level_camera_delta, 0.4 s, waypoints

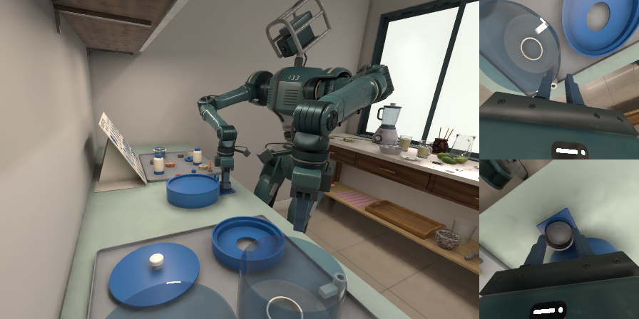R -40 369 895, 0 100 1, 22 1 -98, 51. L 137 247 418, 0 100 0, 31 0 95, 25. Base. Camera 407, 2 28 96, 100 -6 0

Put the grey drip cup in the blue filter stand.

R500509499500500500490 B500500500
